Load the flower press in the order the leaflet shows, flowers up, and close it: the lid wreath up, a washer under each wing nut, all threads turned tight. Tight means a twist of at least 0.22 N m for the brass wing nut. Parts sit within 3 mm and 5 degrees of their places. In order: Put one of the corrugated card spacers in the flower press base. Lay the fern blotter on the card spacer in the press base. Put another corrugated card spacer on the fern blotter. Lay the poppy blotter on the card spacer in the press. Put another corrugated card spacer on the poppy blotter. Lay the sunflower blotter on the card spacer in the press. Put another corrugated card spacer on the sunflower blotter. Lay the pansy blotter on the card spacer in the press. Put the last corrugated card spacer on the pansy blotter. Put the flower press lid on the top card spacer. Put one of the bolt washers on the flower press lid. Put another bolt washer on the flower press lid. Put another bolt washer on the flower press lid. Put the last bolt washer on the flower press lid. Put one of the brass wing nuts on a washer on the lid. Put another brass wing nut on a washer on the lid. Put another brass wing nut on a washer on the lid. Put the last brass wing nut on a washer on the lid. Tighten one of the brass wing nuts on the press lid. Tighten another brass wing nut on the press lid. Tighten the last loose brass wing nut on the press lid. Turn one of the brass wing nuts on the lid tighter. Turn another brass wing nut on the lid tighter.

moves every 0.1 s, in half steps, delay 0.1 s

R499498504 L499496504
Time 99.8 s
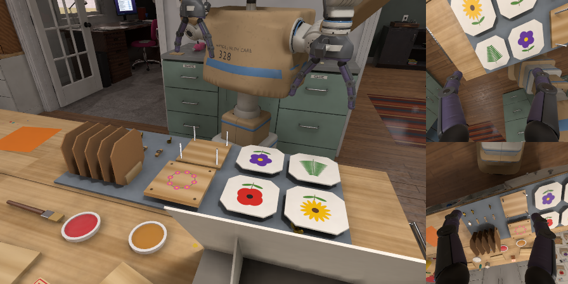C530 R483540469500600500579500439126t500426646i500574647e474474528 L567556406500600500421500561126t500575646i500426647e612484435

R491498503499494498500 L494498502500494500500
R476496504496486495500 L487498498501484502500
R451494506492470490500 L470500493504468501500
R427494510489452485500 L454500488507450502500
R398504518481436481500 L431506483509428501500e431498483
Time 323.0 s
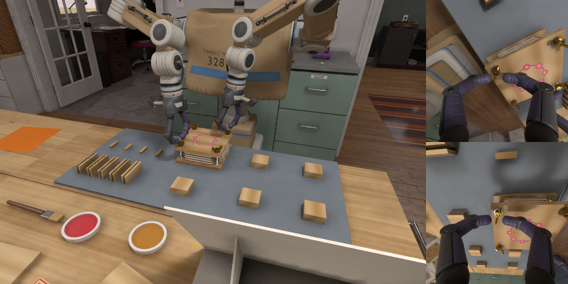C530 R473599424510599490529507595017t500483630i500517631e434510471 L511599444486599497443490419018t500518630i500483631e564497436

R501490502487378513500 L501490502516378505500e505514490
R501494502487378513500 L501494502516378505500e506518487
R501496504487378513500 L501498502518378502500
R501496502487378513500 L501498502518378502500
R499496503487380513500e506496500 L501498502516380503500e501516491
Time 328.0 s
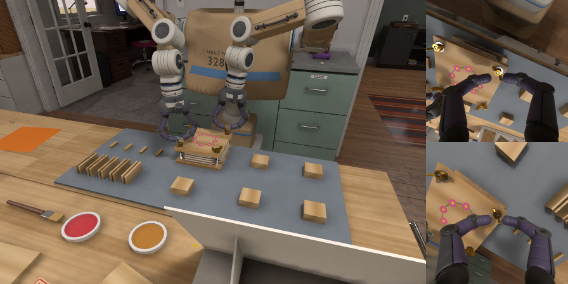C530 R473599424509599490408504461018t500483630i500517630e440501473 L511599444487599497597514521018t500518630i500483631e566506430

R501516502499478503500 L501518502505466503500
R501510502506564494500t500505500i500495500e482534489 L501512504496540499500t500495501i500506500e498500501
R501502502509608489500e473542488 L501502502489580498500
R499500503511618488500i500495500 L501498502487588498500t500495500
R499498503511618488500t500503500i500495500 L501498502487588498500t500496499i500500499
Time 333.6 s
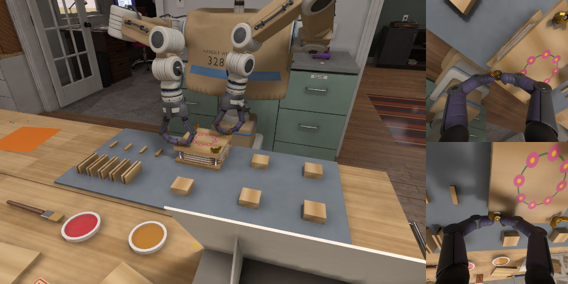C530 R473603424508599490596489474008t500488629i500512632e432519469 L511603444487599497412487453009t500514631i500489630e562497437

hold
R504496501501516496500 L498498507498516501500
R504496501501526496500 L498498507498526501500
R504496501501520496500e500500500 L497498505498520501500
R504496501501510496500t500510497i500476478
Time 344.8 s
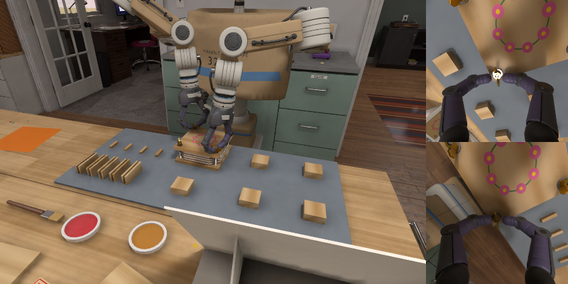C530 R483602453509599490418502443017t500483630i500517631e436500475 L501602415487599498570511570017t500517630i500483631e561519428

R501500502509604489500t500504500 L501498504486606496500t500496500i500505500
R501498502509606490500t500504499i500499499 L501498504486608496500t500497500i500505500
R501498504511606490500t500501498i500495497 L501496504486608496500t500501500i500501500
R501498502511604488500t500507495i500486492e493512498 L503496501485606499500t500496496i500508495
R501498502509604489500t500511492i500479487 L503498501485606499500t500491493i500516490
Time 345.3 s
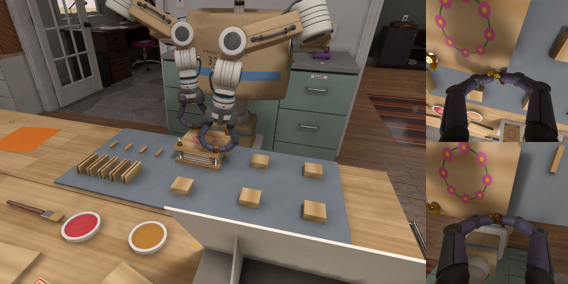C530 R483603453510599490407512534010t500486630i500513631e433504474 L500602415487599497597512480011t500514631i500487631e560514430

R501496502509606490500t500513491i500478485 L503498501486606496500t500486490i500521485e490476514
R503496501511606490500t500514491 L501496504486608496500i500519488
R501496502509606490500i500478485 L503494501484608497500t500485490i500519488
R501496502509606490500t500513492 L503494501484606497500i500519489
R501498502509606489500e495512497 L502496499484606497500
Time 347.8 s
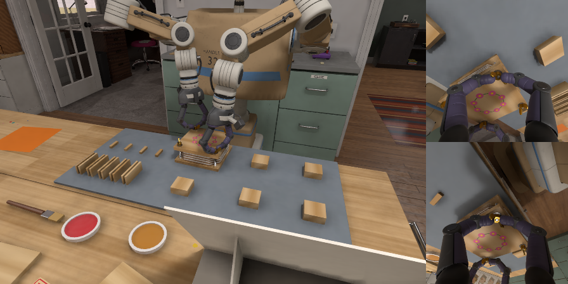C530 R483603453509599489584498554008t500487629i500512632e430511472 L500603415486599497423488437008t500514632i500490629e558507433

L503496501
Lt500484486i500517493
R499498503499504498500 L503496501499502503500
R499498503501520496500 L503496501496516501500
R501498502503534495500 L504496501496530499500
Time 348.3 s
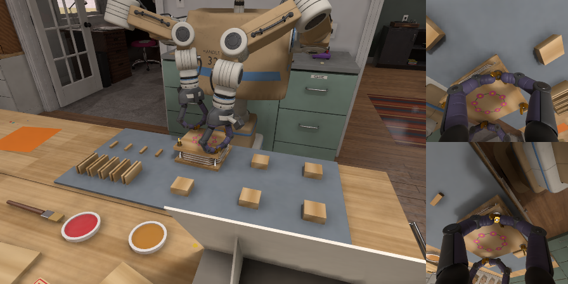C530 R483603453509599489585498552008t500487629i500512632e430511472 L500603415486599497421487439008t500514632i500490629e558507434

R501500502503528497500 L504496501496524499500t500483485i500516494
R498500501t500512493i500476480
hold
hold
R498500501498500501500 L507498502496516501500
R498500501498492501500 L507498502496528499500t500482484i500514494e506508494
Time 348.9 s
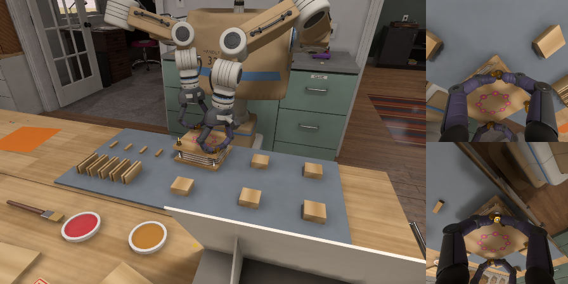C530 R484602454509599490591496542009t500487630i500513632e430512472 L500603415487599497415487450008t500516632i500491630e557506434

R498500501498494501500 L507498502496522499500
hold
hold
L509498501498500501500
Rt500509496i500480486 L507498502499492503500t500484489i500511496
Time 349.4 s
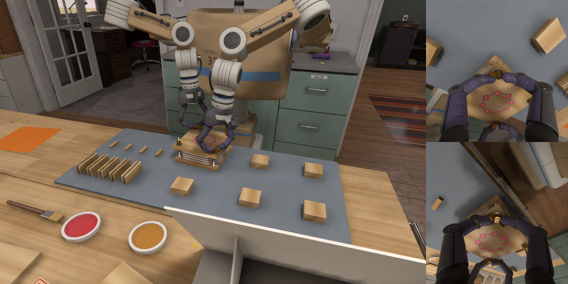C530 R484603454509599490588497547009t500487630i500513632e430512472 L500602415487599498410487458010t500517632i500491630e558507434

Rt500503499i500492496 L507498502498496501500t500494497i500504499
Rt500499500i500501500 L506498500498502501500t500501500i500499500
Rt500497500i500503500 Lt500504499i500497500
R498500501500500500500t500494501i500505500 Lt500505499i500494500
Rt500490502i500508499 Lt500507499i500489500
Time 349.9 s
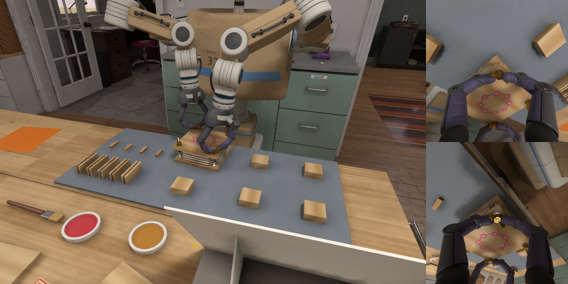C530 R484603453509599490589497546011t500486630i500514632e430512472 L500603415486599498413487453013t500519633i500490630e558507433

Rt500494500i500508498 Lt500505499i500490500
Rt500498499i500504498 L501498504t500501498i500494500
Rt500501499i500500499 Lt500497498
Lt500496499
Lt500497500
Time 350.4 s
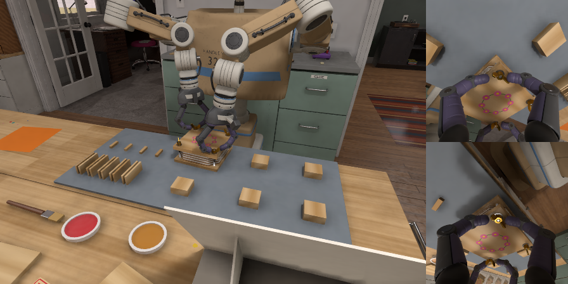C530 R483603453509599490589497546025t500479630i500521630e430512472 L501603415486599497412486454027t500523630i500480630e559507433

Lt500498500
R501496502t500494500i500506500 Lt500505500i500493501
R501492504498492501500t500486504i500518508 L501492502500492500500t500515504i500482509
R501486504498484501500t500484507 L503486501502484499500t500523509
R499476503497472503500 L505476503504470501500t500514507i500488506
R493466504496462506500 L509466501505462503500t500504504i500493503
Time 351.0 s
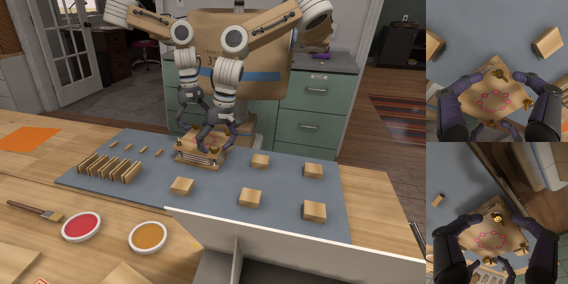C530 R483601453510599490585497553053t500466635i500536637e429511473 L501601415486599497416487447057t500539637i500465638e559507433

R481454513497462505500 L525454498505462503500i500498500
R465444522497468503500e462458538 L543446496504470501500t500498500
R447438531499480503500e446456552 L561438494504480499500
R434438537501490502500e437462564 L576436493502490499500
R426438542503494501500t500499501 L585438490501494497500
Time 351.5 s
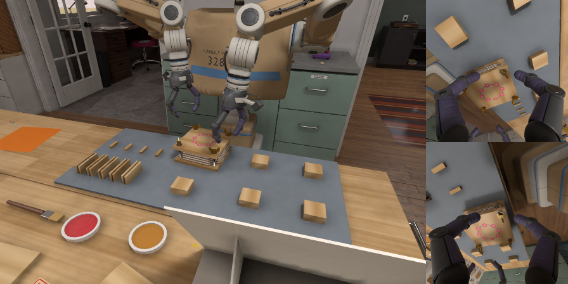C530 R474588458509599489567502574059t500463637i500538638e422501481 L511588414486599497434488426060t500539638i500462639e569500432

R422440545503492503500 L592442490503492497500
R419444547504490505500 L595446489503490495500
R421450546504488505500 L594450489503488495500
R429458541504490505500e462482581 L582456491503490495500
R448468533503492503500e479480564 L562468496503492495500
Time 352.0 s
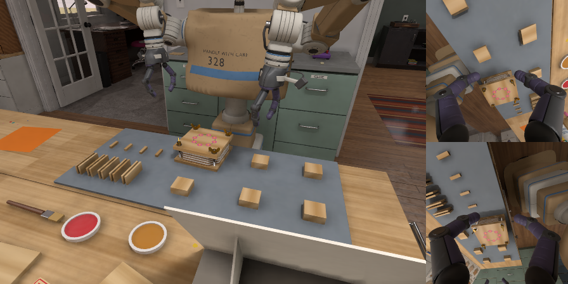C530 R453574470508599491560502580060t500462638i500538638e404496503 L535574410488599497441490420061t500539638i500462639e591491434

R467478522 L541478497
R486488509503498501500 L518488498501498497500
R495494504 L508496499
R501496502501500502500
hold
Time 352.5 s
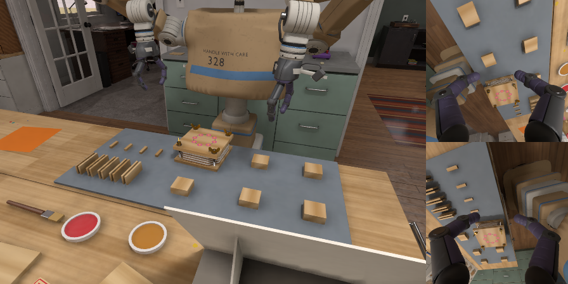C530 R446570473507599493558502582060t500462638i500538638e400493513 L542570409490599498443492418061t500539638i500462639e598488437

hold
hold
hold
hold
R501498502
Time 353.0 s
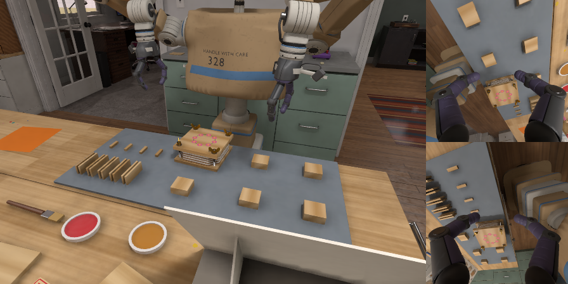C530 R447570473507600493558502582060t500462638i500538638e400493513 L542570410490600498443492418061t500539638i500462639e598488437

hold
hold
hold
hold
hold
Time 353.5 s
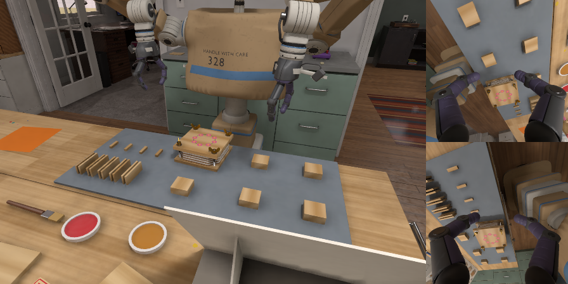C530 R447570473507600493558502582060t500462638i500538638e400493513 L542570410490600498443492418061t500539638i500462639e598488437

done
